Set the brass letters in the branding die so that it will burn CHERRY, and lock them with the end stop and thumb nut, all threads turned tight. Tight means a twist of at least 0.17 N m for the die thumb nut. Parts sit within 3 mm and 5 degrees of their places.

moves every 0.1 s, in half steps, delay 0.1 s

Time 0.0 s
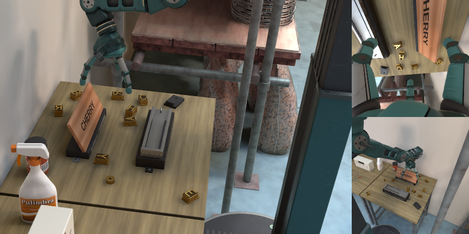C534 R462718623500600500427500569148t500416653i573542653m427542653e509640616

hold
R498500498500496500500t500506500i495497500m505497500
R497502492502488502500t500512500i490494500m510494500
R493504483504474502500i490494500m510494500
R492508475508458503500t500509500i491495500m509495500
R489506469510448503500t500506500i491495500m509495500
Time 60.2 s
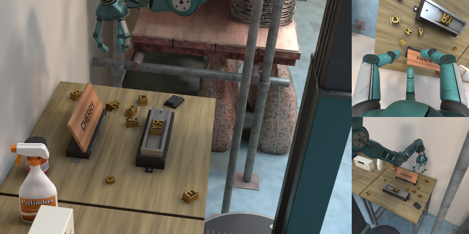C534 R465700643512598487470491405051t500466652i530517653m470517653e515644614

R500502500
R500508500
R500518500e500518500
R500528500e500534500
R500538500e500544500
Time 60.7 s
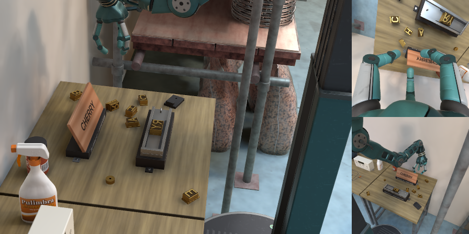C534 R465704643512598487470492405051t500466652i530517653m470517653e515648614

R500548500e500544500
R500556500e500544500
R500552500e500544500
R500544500e500544500
R500542500e500544500
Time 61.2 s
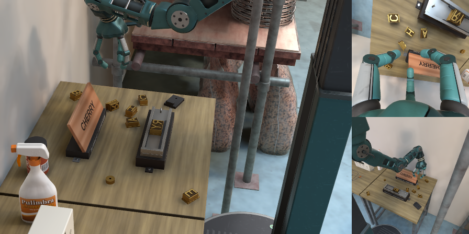C534 R465717644512598487470492405051t500466652i530517653m470517653e515659614

R500542500e500544500
R500542498e500544500
R500542498e500544500
R500546500e500544500
R500544500e500544500
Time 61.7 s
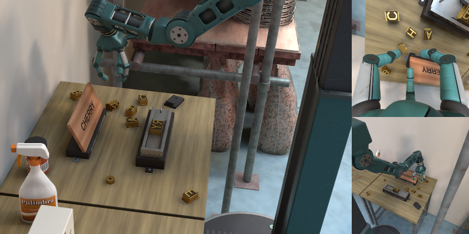C534 R465729643512598488470492405051t500466652i530517653m470517653e515671614

R500542500e500544500
R500542500e500544500
R500542500e500544500
R500542500e500544500
R500536500e500544500
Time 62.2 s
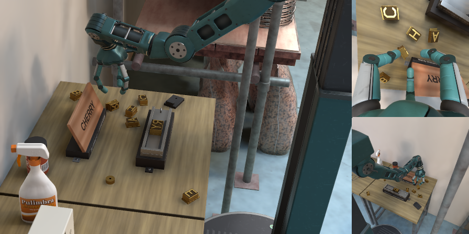C534 R464740643512598487470492405051t500466652i530517653m470517653e515683614

R500528500e500538500
R500516500e500522500
hold
hold
hold
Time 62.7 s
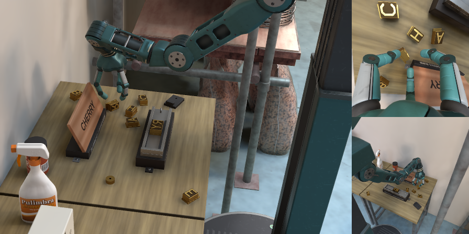C534 R464744643512598488470492405051t500466652i530517653m470517653e515688614

hold
R500506500
R500510500
R502514500
R502514500
R502512500
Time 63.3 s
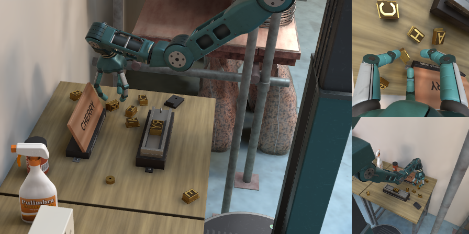C534 R465746643512598488470492405051t500466652i530517653m470517653e515688614

R500508502500500502500
hold
hold
hold
R500510498
R500518498
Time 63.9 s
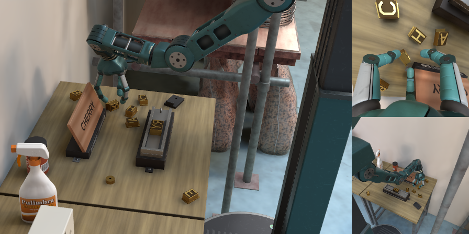C534 R465748644511599487470491405051t500466652i530517653m470517653e516689614

R500528498
R498532498
R498530498
R500522500
R500516500
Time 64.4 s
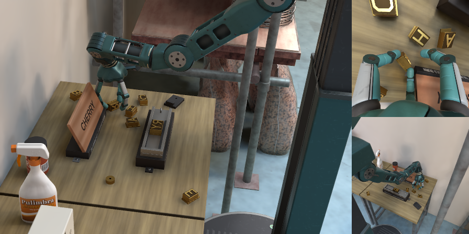C534 R464755643512598487470491405051t500466652i530517653m470517653e515688614

R500510500
hold
hold
hold
Rt500508500m508496499
hold
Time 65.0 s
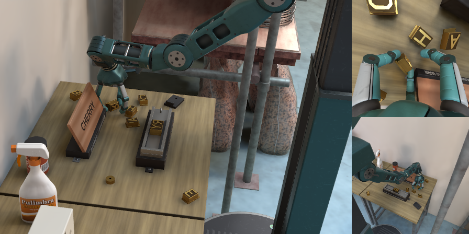C534 R464757643512599487470491405050t500467652i530517653m471517653e515688614

Rm507496500
Rt500508500m505497500
Rt500510499m508495499
Rt500512498m511494498
Rt500512496m515492496
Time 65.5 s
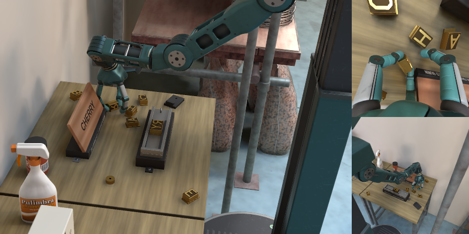C534 R464757643511599487470491405043t500474654i530517653m474515654e515688614

Rt500512495m518490493
Rt500511493m519489492
hold
hold
hold
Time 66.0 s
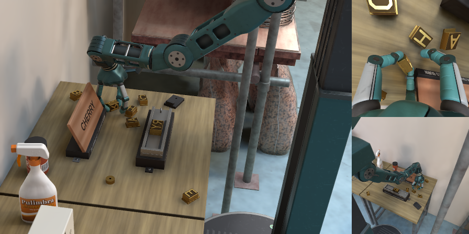C534 R464757643511599487470491405042t500473652i530517653m476514654e515688614

R500496500500502498500
R500488502500504498500
R498482506502512500500
R497478510504524504500
R495482514505538506500
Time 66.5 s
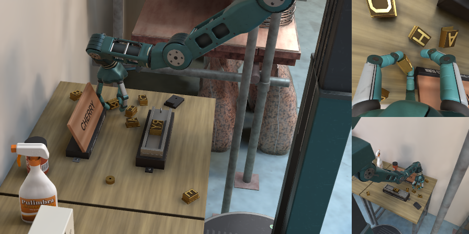C534 R464754644510599487461492408042t500473652i530517653m476514654e514687615

R495486518505550508500
R494490520503554512500
R496494520499556516500
R496496520496554518500
R496496520494554520500
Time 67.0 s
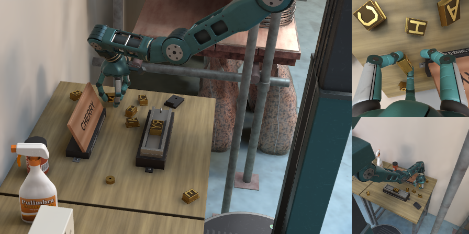C534 R462752649492599488424486437042t500473652i530517653m476514654e514685620

R494496520492554521500
R494496520490554519500
R494494520489554513500
R494492522487554509500
R494492522485556507500
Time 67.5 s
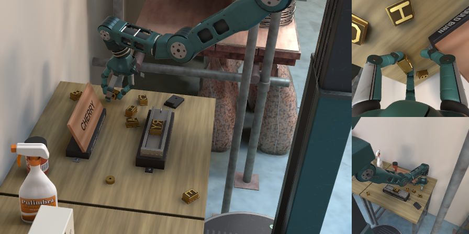C534 R460751654471595489406470483042t500473652i530517653m476514654e518686626

R494492522484556505500
R494490522482554504500
R494490520481552508500
R496492518481550516500
R499496516478546524500
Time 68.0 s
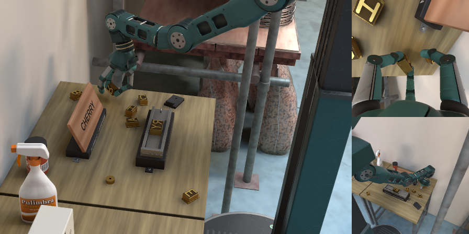C534 R458749660459591490413464535042t500473652i530517653m476514654e520684633

R501498514475540532500
R503500514475536538500
R503504512474530542500
R501506510474526546500
R501506508472522548500
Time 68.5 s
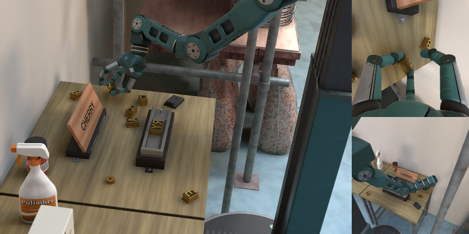C534 R457749663427568489445452568042t500473652i530517653m476514654e535694635

R503508508472518548500
R503510508474514542500
R501514508479510534500
R499516506488506521500
R500516500495502510500
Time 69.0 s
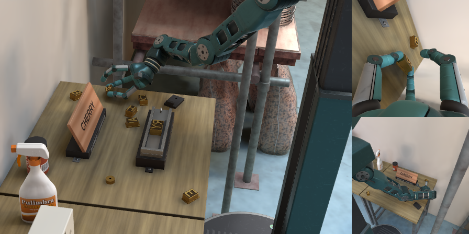C534 R457752665408537488470453583042t500473652i530517653m476514654e541694639

R500510498
R500504498
R500502500
hold
R500500500
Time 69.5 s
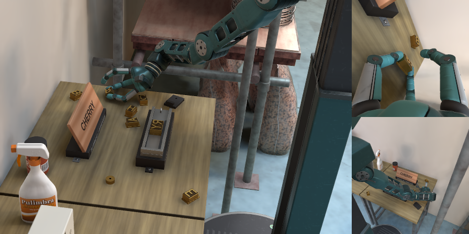C534 R457754665407536488471453584042t500473652i530517653m476514654e540693641

hold
Rt500490500m494504500
Rt500484499m489506500
Rt500482499m488507500
Rt500489500
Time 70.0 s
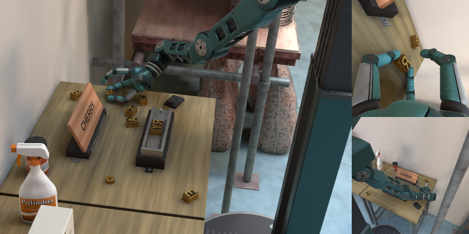C534 R457754665407536488471453583058t500459651i530517653m468518654e540693641

Rt500502501m500500499
Rt500508501m504498499
Rt500509501
hold
hold
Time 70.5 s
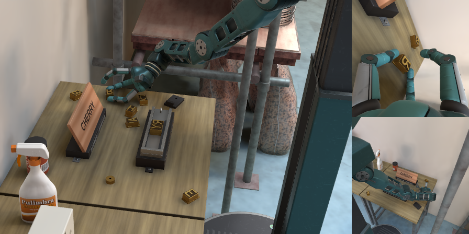C534 R457754665408536488471453583054t500465653i530517653m469518653e540693641

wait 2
R500494500
R500486500500500498500
R500476500501500488500
R498468498502500478500
R496464500505500466500
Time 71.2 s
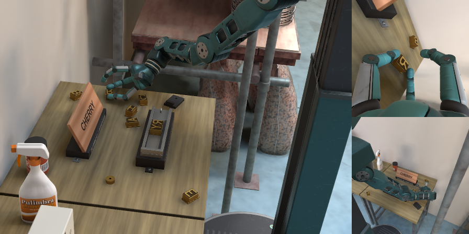C534 R457750665410542488468455583053t500465653i530517653m469518653e541696637

R496468500506500456500
R496474502506500452500
R496482500506500450500
R494490499506500454500
R496496500505500464500
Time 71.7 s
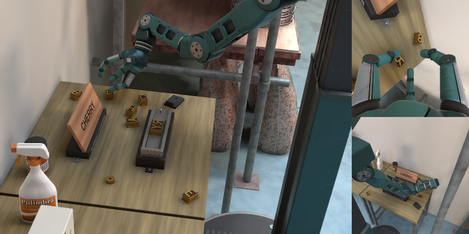C534 R457744665434574492452466581053t500465653i530517653m469518653e531689638

R498502500502500476500
R500504500501500488500
hold
R500502500500500498500
hold
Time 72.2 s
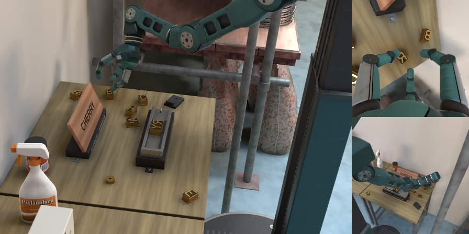C534 R457745665446584493447473581053t500465653i530517653m469518653e527685639

hold
hold
R494510498500498502500
R492522495500496502500
R492532495
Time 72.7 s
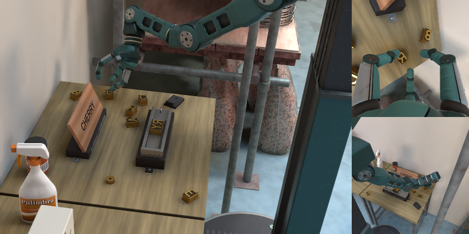C534 R456747665446584492447473580053t500465653i530517653m469518653e526684640

R494538496
R496530498
R500516500
R502506500
hold
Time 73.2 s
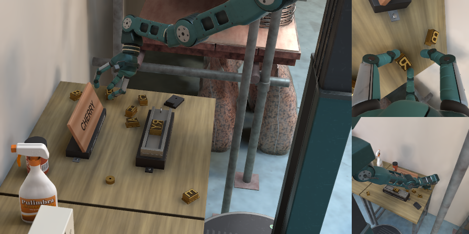C534 R455754664446584492446473580053t500465653i530517653m469518653e524681641

R500502500
hold
hold
Rt500510500m509495500
hold
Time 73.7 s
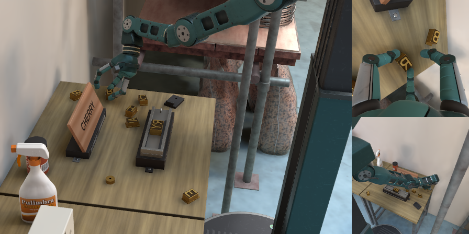C534 R455754664446584492446473580051t500466653i530517653m470517653e524681641

hold
Rt500504499m506497499
Rt500506498m509495497
Rt500508497m512493496
Rt500510497m514492494
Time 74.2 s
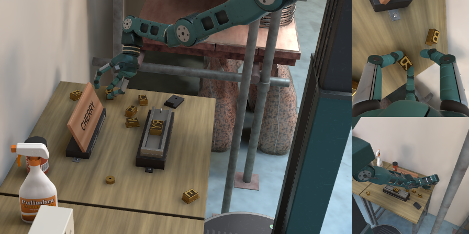C534 R455754664446584492446473580043t500473653i530517653m476514654e524681641

R500498500t500511496m516491493
Rt500513495m517490492
Rt500514495m518490492
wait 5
R500496502
hold
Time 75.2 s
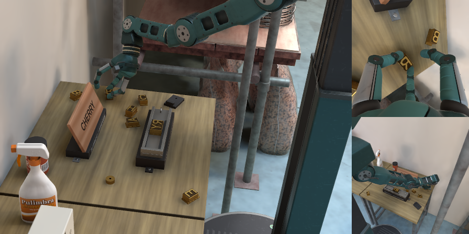C534 R455754664446584492446473580042t500473653i530517653m476514653e523681641

R500498500
hold
R500498500
R500488500
R500478500
R504464496504504502500
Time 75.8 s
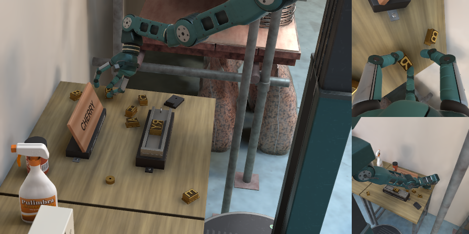C534 R455752665446584492446473580042t500473653i530517653m476514653e524682640

R509452491506510504500
R515452483510518505500
R520458478513524507500
R526460472513530509500
R535452463509542509500
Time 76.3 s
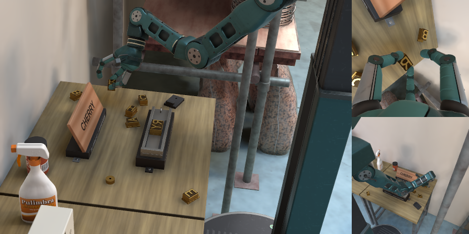C534 R459741661442581510463463585042t500473653i530517653m476514653e536698628

R544450454501550508500
R551458448488554503500
R553472446474556500500
R555486446464556495500
R555494448460556493500
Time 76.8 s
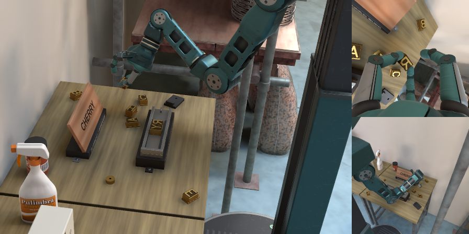C534 R473732647452584525509476597042t500473653i530517653m476514653e550708614

R552496450463556489500
R553498448465558485500
R555498446471560488500
R555500446479562490500
R553504446493562493500
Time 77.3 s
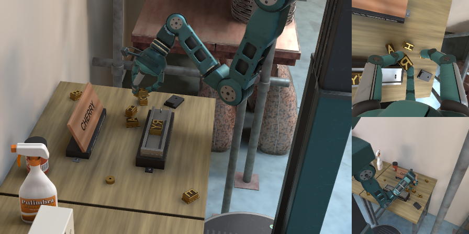C534 R488732633473594520558499582042t500473653i530517653m476514653e560712605

R549508448507560493500
R542510453521554488500
R535510461529546484500
R529508466531540487500
R524510474527534488500
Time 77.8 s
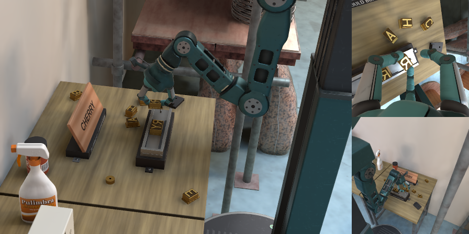C534 R499735622497589545587480545042t500473653i530517653m476514653e572713596

R517514483519522494500
R511518491512512497500
R504516494
R502512498
R500506500
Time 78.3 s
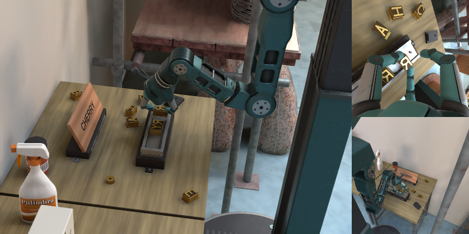C534 R502739620506584554591473532042t500473653i530517653m476514653e574713596

hold
R500500500500502500500
R500498500
hold
hold
R500500498
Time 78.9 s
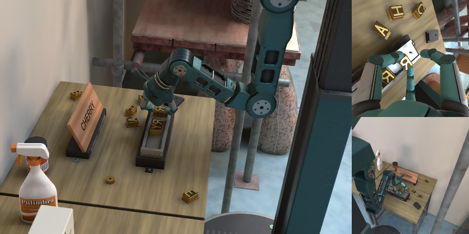C534 R502739620506584554591473531042t500473653i530517653m476514653e574713596

R500504496498500500500
R500508496
R500510498
R498512498
R498510496
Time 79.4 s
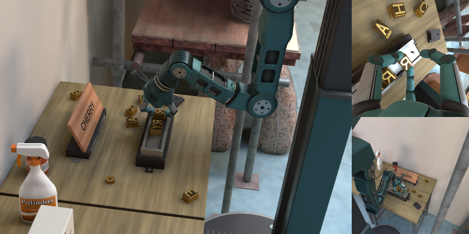C534 R502741619506584553591473531042t500473653i530517653m476514653e575713596

R499504488
R498500478
R497500470
R497500466
R497498464t500502499m504498498
